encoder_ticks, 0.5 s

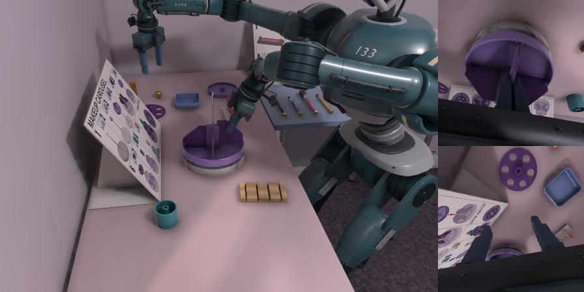R joints 103 63 -95 68 -88 99 -123, 500 -492 976, -1 -2 -100, -79 -61 2, 66. L joints 104 -19 -110 94 -105 66 -82, 345 -191 860, 40 -16 -90, 37 93 0, 2. Torso joints 331. Base. Camera 731 677 1441, -31 -77 -56, -93 38 0
3221,2766,965,2827,1049,3173,653,66,3236,1828,798,3118,856,2798,1114,2,331,0,0,2048

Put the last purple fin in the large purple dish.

3220,2766,964,2827,1049,3172,653,66,3184,1827,793,3101,824,2813,1108,0,332,0,0,2048
